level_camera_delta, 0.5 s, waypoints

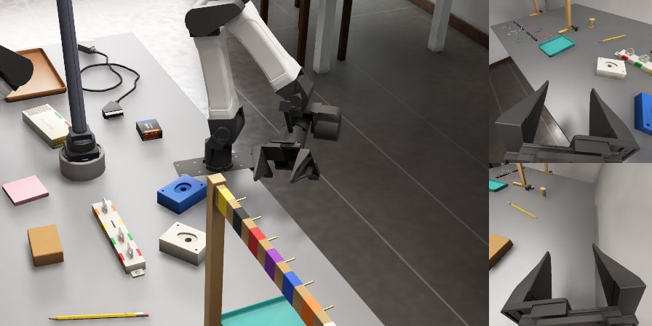R -539 910 1166, 49 38 -78, -71 -34 -61, 75. L 99 917 1361, -23 42 -88, -92 20 33, 75. Camera 1031, 2 55 84, 100 -4 0

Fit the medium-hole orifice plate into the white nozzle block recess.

L409492468498559449500
